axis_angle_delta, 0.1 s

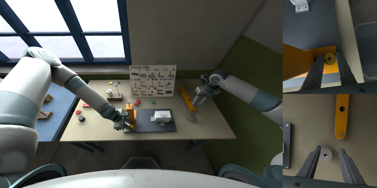R 532 -421 141, 0 0 -100, 2 -100 0, 46. L 399 76 38, 1 -42 -91, -100 -2 0, 30. Base. Head 0 50. Camera 133 -2 735, 64 0 -77, 0 -100 0

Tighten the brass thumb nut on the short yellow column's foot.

right position: 0.0 0.0 0.0; rotation: -1.00 0.09 0.03 0.1
left position: 0.0 0.0 0.1; rotation: 0.00 0.00 1.00 12.3; gripper: 4.5
base: 0.0 0.0 0.0
head: -0.1 0.0
